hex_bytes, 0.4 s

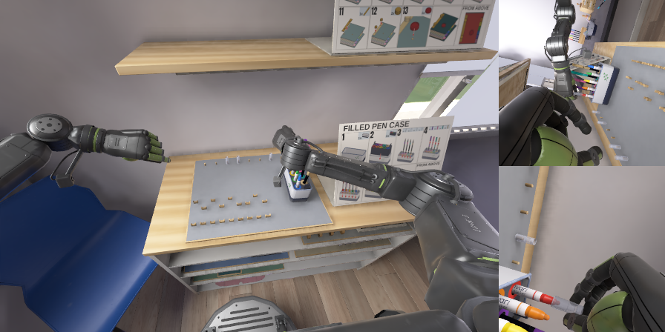R 160 418 519, 62 52 60, -69 -1 72, 3, tips 19 32 125, 22 54 123, 5 46 116, -9 34 64, -20 35 59. L -257 361 382, 36 78 52, -93 26 26, 5, tips 22 -31 124, 21 -64 125, 5 -37 69, -9 -34 64, -20 -36 59. Base. Camera 585, 0 72 70, 100 0 0

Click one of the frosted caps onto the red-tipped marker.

90A7F787A800800800FFF800800800800800800800800800800800800800800800800800800800800800F43800800800800800800800800800800800800800800800800800800
